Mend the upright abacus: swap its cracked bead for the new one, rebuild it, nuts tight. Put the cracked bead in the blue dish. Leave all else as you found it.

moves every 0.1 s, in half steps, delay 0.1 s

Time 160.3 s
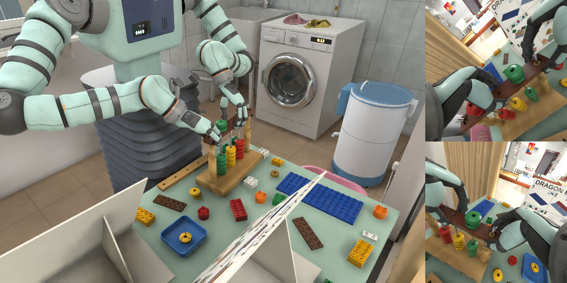C533 R496603411531586540579500439024t513521604i520557605m505558605e397561376 L511602430490599492420497560024t513480604i520443605m506443605e525585513

R500508502 L500506502
R500508502 L500508502
R500510502 L500512504
R500516502 L500516504e507496507
R498522502 L500520502e507494507
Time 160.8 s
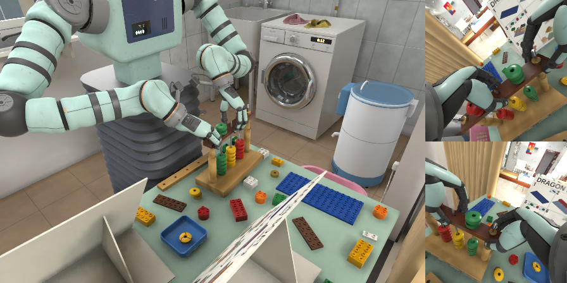C533 R496606411531586540579500439024t513521604i519557605m505558605e397563377 L511606431490599492420497560024t513480604i520443605m506443605e526585514

R498526502 L500526502e505498507
R500528502 L500528502
R500526502 L500524502
R500520502 L500518502
R500512504 L500512504
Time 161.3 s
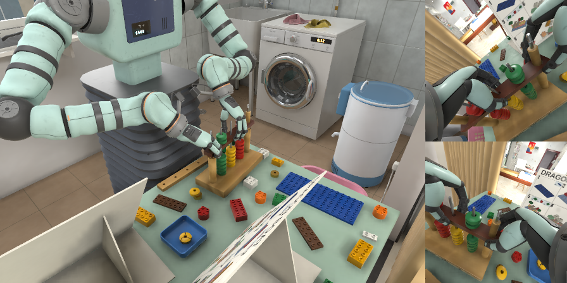C533 R496613411531586540579500439024t513521604i519557605m505558605e396567379 L511613430490599492420497560024t513480604i520443605m506443605e527585515

R498506504 L500504504
L500500502
hold
hold
Rt501519494i499490497m500491497 Lt503481495i499509498m499508498
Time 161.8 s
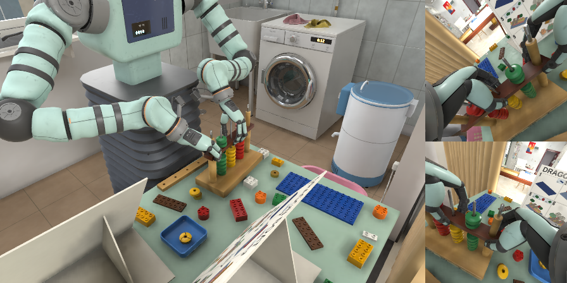C533 R496616411531586540579500439025t513521604i520558605m505558605e396568380 L511615431490599492420497560025t513480604i520443605m506443605e527585516

Rt500506498i500497499m500497499 Lt501493498i499503499m500503499
Rt500499500i500501500m500501500 Lt500501500i500499500m500499500
R500496502t500499500i500501500m500501500 Lt500501500i500499500
Rt500498500i500502500m500501500 Lt500501500i500498500m500498500
Rt500498500i500502500m500502500 Lt500502500i500498500m500498500
Rt500494500i500505500m500506500 Lt500505500i500495500m500495500
Rt500492500i500507500m500509500 Lt501508500i500492500m500492500
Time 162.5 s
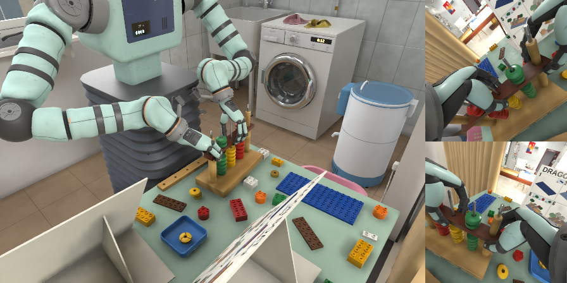C533 R496615411531586540579500439031t512517604i520561605m505561605e396568380 L511615430490599492420497560031t512483604i520440605m506440605e527585516

Rt500494500m500506500 Lt501506500
Lt500503500
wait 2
Lt500499500
hold
L500496502
R496492500 L500492502
R495482495 L500484504
